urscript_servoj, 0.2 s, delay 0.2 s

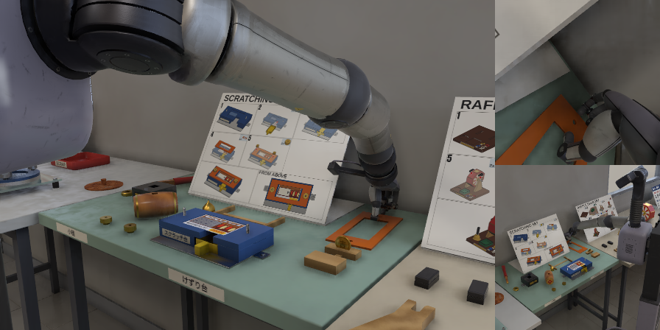R joints 69 38 86 36 -101 -32 23, 660 -358 0, 0 0 -100, 97 -25 0, 21, tips 14 16 91, 14 61 92, 5 38 54, -8 36 48. Torso joints 762. Base. Camera -290 -397 315, 92 34 -20, 34 -94 -2
servoj([1.2108, 0.6576, 1.5084, 0.6271, -1.7606, -0.5517, 0.3961])
rq_move(188)
set_thumb([0.014, 0.016, 0.091])
set_index([0.014, 0.061, 0.092])
set_middle([0.005, 0.038, 0.054])
set_ring([-0.008, 0.036, 0.048])
set_torso([0.762])
set_base([0.000, 0.000, 0.0000])

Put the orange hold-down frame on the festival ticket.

servoj([1.2392, 0.6948, 1.4957, 0.6948, -1.7938, -0.5746, 0.4455])
rq_move(237)
set_thumb([0.016, 0.033, 0.085])
set_index([0.017, 0.043, 0.084])
set_middle([0.005, 0.038, 0.053])
set_ring([-0.008, 0.035, 0.048])
